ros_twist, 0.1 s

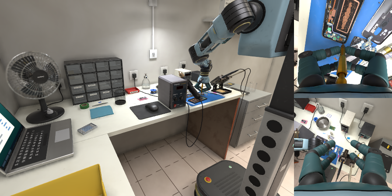R 470 -222 1168, 58 27 -77, 42 -91 0, 35, tips 19 -26 131, 19 26 131, -19 26 131, -19 -26 131. L 447 -50 788, 0 0 -100, 90 43 0, 5, tips 19 10 109, 19 -11 109, -19 -6 107, -19 6 107. Base. Camera -353 844 1214, 82 -41 -39, -46 -89 -2

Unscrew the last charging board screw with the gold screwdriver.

right_twist: {linear: {x: 0.000, y: 0.000, z: 0.000}, angular: {x: 0.00, y: 0.00, z: 0.00}}
right_gripper: {position: 0.034}
right_thumb: {thumb_x: 0.000, thumb_y: 0.000, thumb_z: 0.000}
right_index: {index_x: 0.000, index_y: 0.000, index_z: 0.000}
right_middle: {middle_x: 0.000, middle_y: 0.000, middle_z: 0.000}
right_ring: {ring_x: 0.000, ring_y: 0.000, ring_z: 0.000}
left_twist: {linear: {x: 0.021, y: 0.027, z: 0.000}, angular: {x: 0.01, y: 0.01, z: 2.06}}
left_gripper: {position: 0.000}
left_thumb: {thumb_x: 0.000, thumb_y: 0.000, thumb_z: 0.000}
left_index: {index_x: 0.000, index_y: 0.000, index_z: 0.000}
left_middle: {middle_x: 0.000, middle_y: 0.000, middle_z: 0.000}
left_ring: {ring_x: 0.000, ring_y: 0.000, ring_z: 0.000}
cmd_vel: {linear: {x: 0.000, y: 0.000}, angular: {z: 0.00}}
